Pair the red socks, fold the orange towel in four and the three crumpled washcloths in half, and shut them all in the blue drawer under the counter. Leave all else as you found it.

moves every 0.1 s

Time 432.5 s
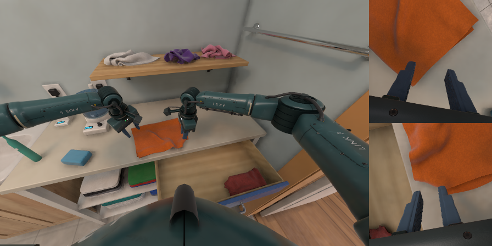C543 R499619350488599502475495597024e568555310 L438615350502598520437517424045e385548286 E500543

R495506495498500502500 L488502501506514511500
R494507495498500502500 L488502501506514511500
R494507495498500501500 L488502501506514510500
R494507494498500501500 L488502501506514510500
R494508494498500501500 L488502502506515510500
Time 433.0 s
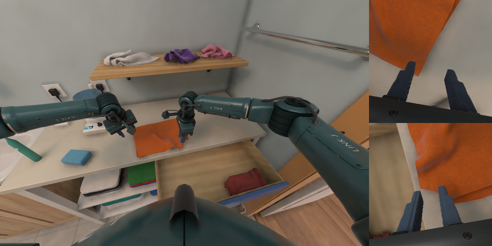C543 R496622347486599498475498597024e567557310 L432616350491594532417511445045e382548283 E500543

R495508494498500502500 L489502501506514510500
R495507496 L491502501505512509500
R496506496499500501500 L493502501504510508500
R497505497 L494502501503508506500
R498504498 L496501501503506504500
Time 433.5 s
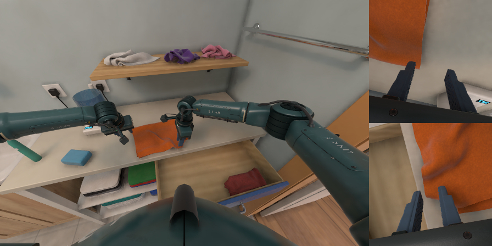C543 R494626345484599496475500597024e566560310 L427617351485589543407501464045e380548281 E500543

R498502499 L498501500
L499500500500501501500
R500500500
hold
R500501500500500501497
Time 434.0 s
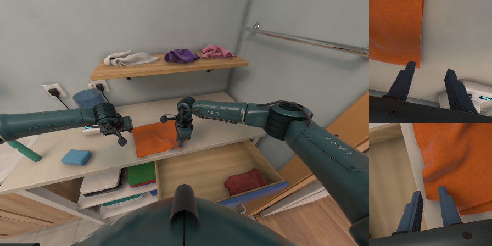C543 R493627344484599496475500597024e566560310 L427617351484588544406500467045e380548280 E500543

R500504501
R501508502
R502510503
R502510503
R501510503499499500500
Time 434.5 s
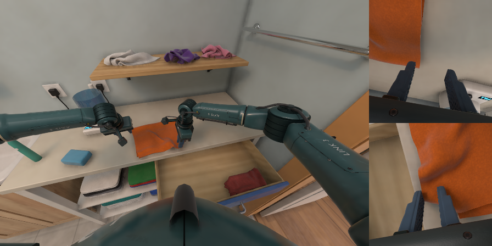C543 R494630345483598496475500597021e565562309 L427617351484588544406500466045e380548280 E500543

R501510502
R501506501500500500500
R501502501
hold
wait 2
R500501500
